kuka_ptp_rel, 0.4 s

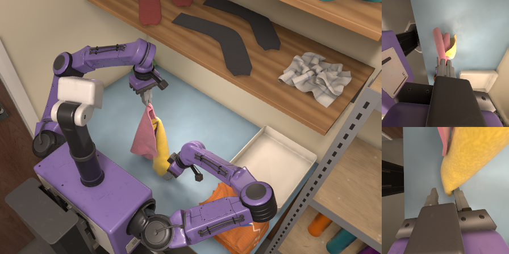R joints 117 43 57 128 -49 -54 -19, 346 -41 53, -16 43 -89, 98 19 -8, 41. L joints 120 33 105 99 5 -151 -145, 386 94 351, 0 0 -100, 97 -25 0, 3. Torso joints 641. Base. Camera -197 -507 1189, 53 37 -76, 61 -79 4

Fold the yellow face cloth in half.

R: PTP_REL {A1 1.80, A2 13.45, A3 1.29, A4 -0.20, A5 10.44, A6 -10.69, A7 -14.77}
R: GRIP(49.9)
L: PTP_REL {A1 -0.09, A2 0.18, A3 0.04, A4 0.07, A5 -0.01, A6 -0.04, A7 -0.08}
L: GRIP(0.0)
